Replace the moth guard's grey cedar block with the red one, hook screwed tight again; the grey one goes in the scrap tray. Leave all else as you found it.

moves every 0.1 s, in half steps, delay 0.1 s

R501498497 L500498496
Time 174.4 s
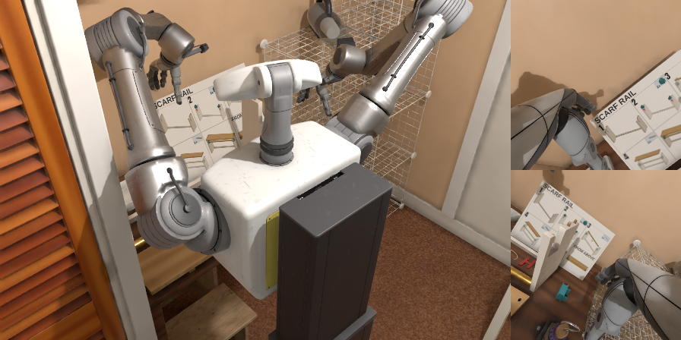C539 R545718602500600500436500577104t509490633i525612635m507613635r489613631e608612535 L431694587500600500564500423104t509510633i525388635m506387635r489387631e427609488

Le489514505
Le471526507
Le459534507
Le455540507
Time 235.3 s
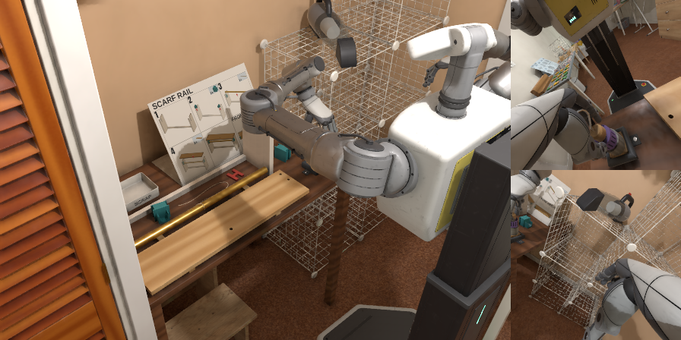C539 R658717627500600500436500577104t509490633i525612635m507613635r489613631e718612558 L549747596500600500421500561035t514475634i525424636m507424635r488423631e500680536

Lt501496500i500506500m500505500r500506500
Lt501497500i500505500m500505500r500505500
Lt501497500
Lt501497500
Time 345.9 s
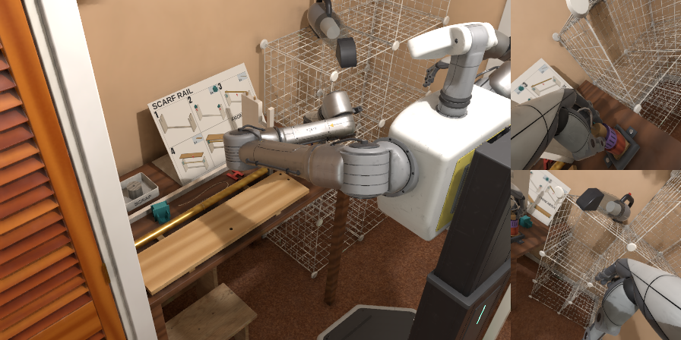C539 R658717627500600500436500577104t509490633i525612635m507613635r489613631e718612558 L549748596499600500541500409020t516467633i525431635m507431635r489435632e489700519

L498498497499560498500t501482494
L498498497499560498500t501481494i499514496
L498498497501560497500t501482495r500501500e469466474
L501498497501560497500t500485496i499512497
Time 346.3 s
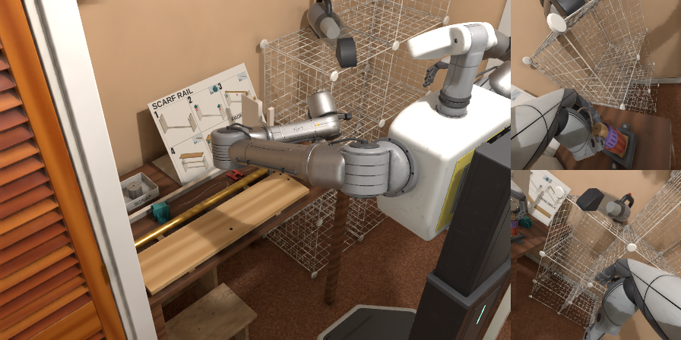C539 R658717627500600500436500577104t509490633i525612635m507613635r489613631e718612558 L549748596499600500499500400018t516466633i525430636m507434635r489436632e481694513

L501498497499560498500t500487496i499511497m500502499
L500500496499562498500t500489497i499510497m500501499
L500500496501554497500t499492498i499509498
L500500496501530497500t499493498m500499500
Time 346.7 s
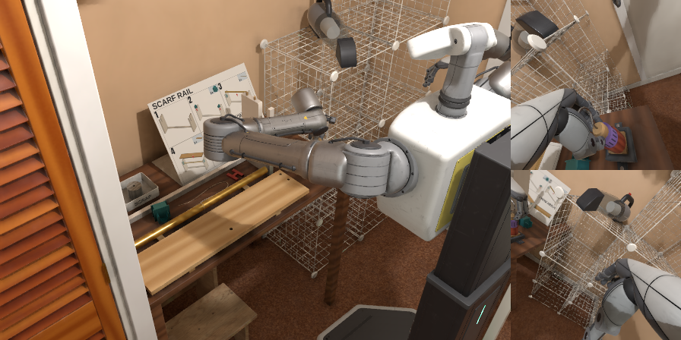C539 R658717627500600500436500577104t509490633i525612635m507613635r489613631e718612558 L549748596499600500457500410018t516466634i525429636m507434634r489437632e477685510

L499498498500510500500t499494499i499508498
L501498497500502500500t499494499
Lt499494498
Lt499494498
Lt499495498i500507498
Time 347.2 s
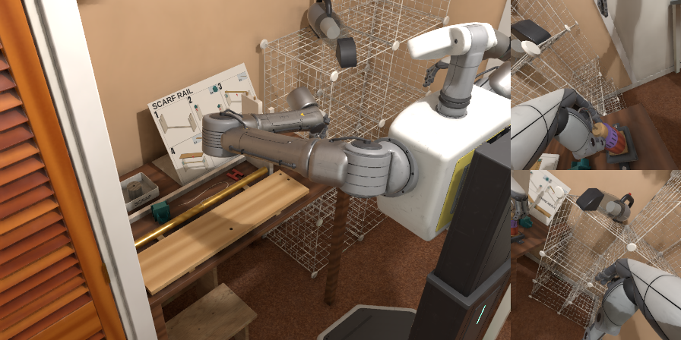C539 R658717627500600500436500577104t509490633i525612635m507613635r489613631e718612558 L549748596500600500450500413020t516467634i525429636m507433634r489437632e476682510

Lt499498499i500503499
Lt500500501i500499500
Lm500499500r500499500
Lt500501500i500499500
Li500499500m500498500r500498500
Lt500502499i500498500m500497500r500497500
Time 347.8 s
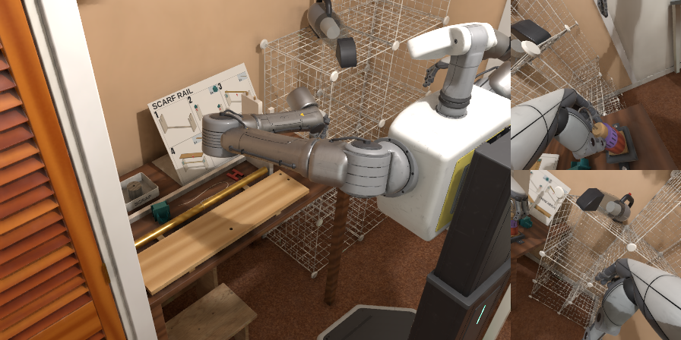C539 R658717627500600500436500577104t509490633i525612635m507613635r489613631e718612558 L549748595500600500450500414022t515468635i525428636m507432634r489436632e476682510

Lt499505500i500495500m500494500r500493500
Lt499509500i500493499m500491500r500487500
Lt498511501i500492500m500489501
Lt498511500i500491500m500488501r500489500
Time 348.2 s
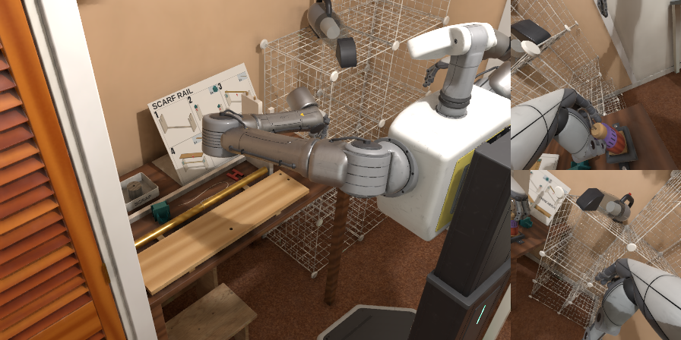C539 R658717627500600500436500577104t509490633i525612635m507613635r489613631e718612558 L549748595500600500450500414033t515473634i525423636m507426634r489428632e476682510

Lt498511500i500490500m500488501r500487500
Lt498511499i500490499m500489500r500486500
Lt498510500i500490500m500490500r500487500
hold
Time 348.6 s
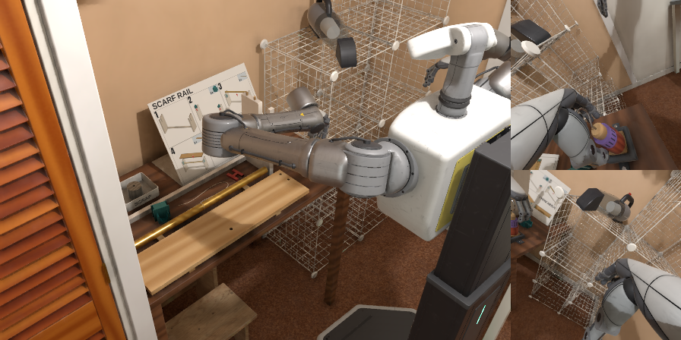C539 R658717627500600500436500577104t509490633i525612635m507613635r489613631e718612558 L549748595500600500450500414061t512487634i525410635m507410635r489411632e476682510

Li500497500
hold
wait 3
L499496498
hold
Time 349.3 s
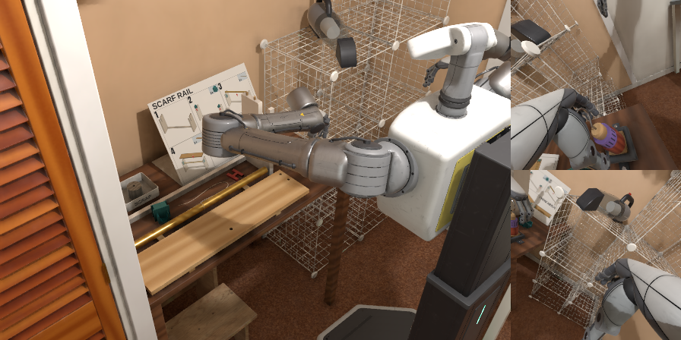C539 R658717627500600500436500577104t509490633i525612635m507613635r489613631e718612558 L549748595500600500450500414074t511494634i525404635m507404635r489404632e476682510

L501496497
L500476496500494500500e499482503
L500448496500484500500
L501420497500476500500
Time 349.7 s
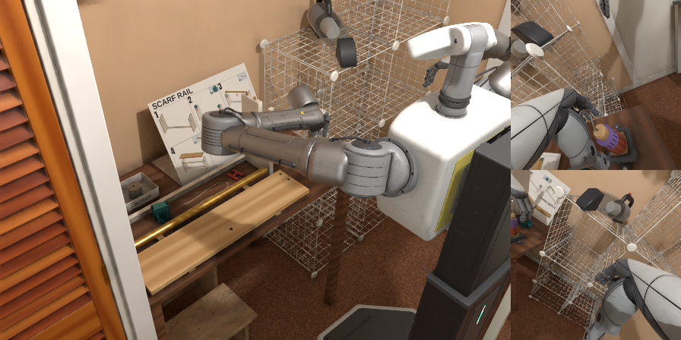C539 R658717627500600500436500577104t509490633i525612635m507613635r489613631e718612558 L549744596500600500452500412074t511494634i525404635m507404635r489404632e476680510

L502402496500470500500
L498392494500466500500
L494390487500466500500e501426502
L481402470500466500500
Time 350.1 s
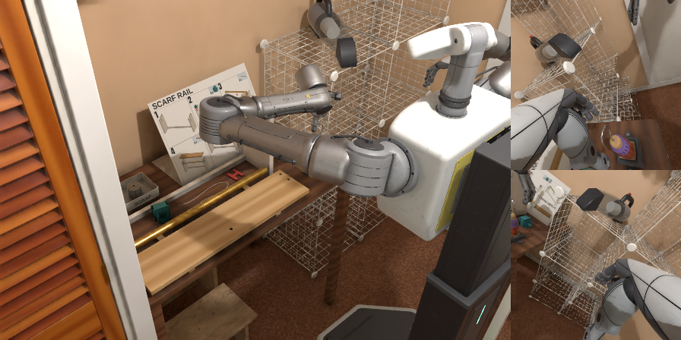C539 R658717627500600500436500577104t509490633i525612635m507613635r489613631e718612558 L549724595500600500473501404074t511494634i525404635m507404635r489404632e475671510

L466418450498466501500
L462442444498470501500
L467462448498478501500
L479480466498488501500
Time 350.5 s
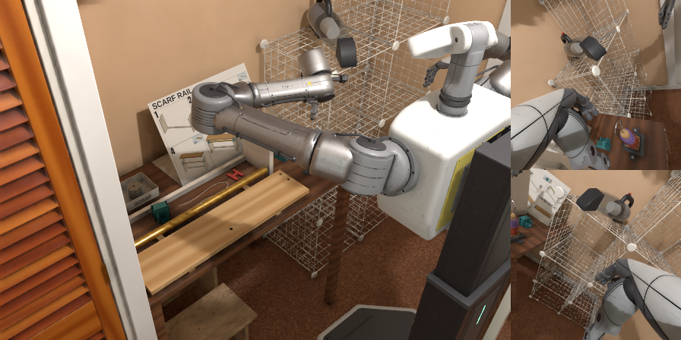C539 R658717627500600500436500577104t509490633i525612635m507613635r489613631e718611559 L542709586500600501496501400074t511494634i525404635m507404635r489404632e472658504

hold
L498498497
L501500497500500500500
hold
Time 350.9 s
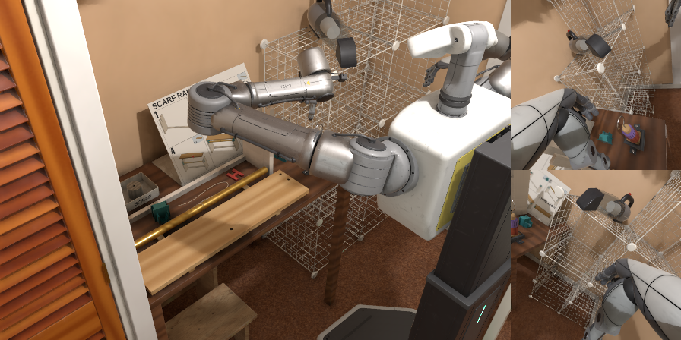C539 R658717627500600500436500577104t509490633i525612635m507613635r489613631e718612559 L541707583500600500499500400074t511494634i525404635m507404635r489404632e470656501

hold
hold
hold
hold
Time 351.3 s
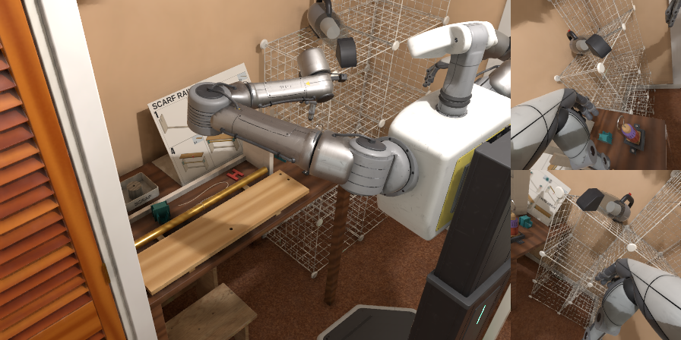C539 R658717627500600500436500577104t509490633i525612635m507613635r489613631e718611559 L541707583500600500499500400074t511494634i525404635m507404635r489404632e470657500

hold
hold
hold
hold
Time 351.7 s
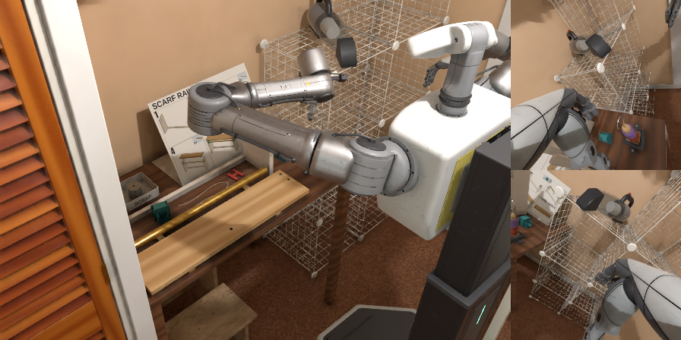C539 R658717627500600500436500577104t509490633i525612635m507613635r489613631e718611559 L541707583500600500499500400074t511494634i525404635m507404635r489404632e470657501

hold
hold
hold
hold
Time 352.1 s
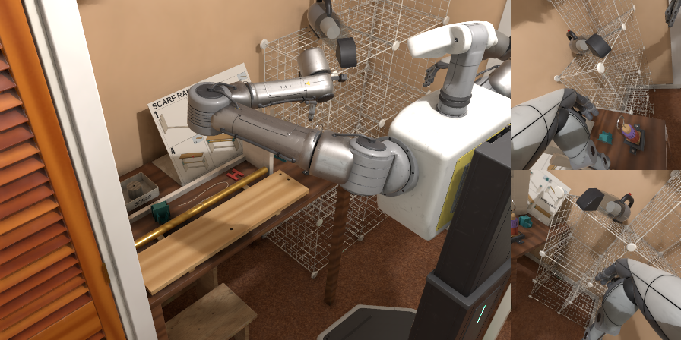C539 R658717627500600500436500577104t509490633i525612635m507613635r489613631e718611559 L541707583500600500499500400074t511494634i525404635m507404635r489404632e470657501

done
